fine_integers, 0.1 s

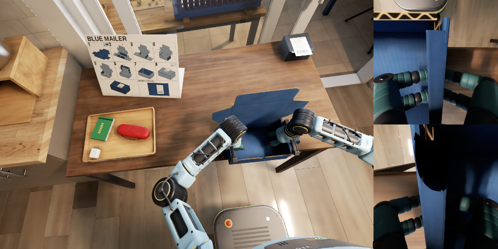R 465 -114 0, 0 2 -100, 3 100 2, 4, tips 19 -11 106, 19 9 106, -19 9 106, -19 -10 106. L 466 114 15, 0 0 -100, 1 100 0, 4, tips 19 11 106, 19 -9 106, -19 -9 106, -19 11 107. Base. Camera 228 236 859, 41 5 -91, -11 -99 -10
46535,-11449,30,418,31370,321,382,1861,-1066,10594,1857,936,10595,-1857,948,10616,-1857,-1001,10557,46639,11364,1495,229,31411,-10,353,1853,1101,10634,1857,-872,10554,-1857,-881,10562,-1857,1067,10676,0,0,0

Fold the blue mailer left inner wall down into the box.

46401,-11417,-731,430,31430,-78,0,1864,-509,10138,1857,-17,9719,-1857,-68,9707,-1857,49,9769,46629,11337,841,259,31432,-12,0,1853,701,10234,1857,-472,10354,-1857,-381,10362,-1857,67,9876,6,9,1
